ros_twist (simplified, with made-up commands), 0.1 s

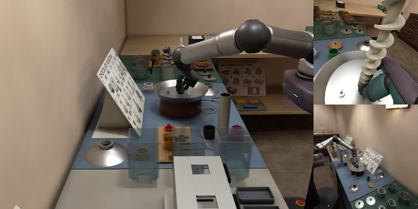R 539 -238 113, 28 -29 -92, -72 -70 0, 20, tips 15 27 124, 24 61 125, 6 62 125, -11 43 55, -22 42 51. Base. Camera 658 1208 642, 0 -92 -39, -100 1 -1

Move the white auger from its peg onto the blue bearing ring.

twist: {linear: {x: 0.000, y: 0.000, z: 0.000}, angular: {x: 0.00, y: 0.00, z: 0.00}}
gripper: {position: 0.005}
thumb: {thumb_x: 0.000, thumb_y: 0.000, thumb_z: 0.000}
index: {index_x: 0.000, index_y: 0.000, index_z: 0.000}
middle: {middle_x: 0.000, middle_y: 0.000, middle_z: 0.000}
ring: {ring_x: 0.000, ring_y: 0.000, ring_z: 0.000}
little: {little_x: 0.000, little_y: 0.000, little_z: 0.000}
cmd_vel: {linear: {x: 0.000, y: 0.000}, angular: {z: 0.00}}
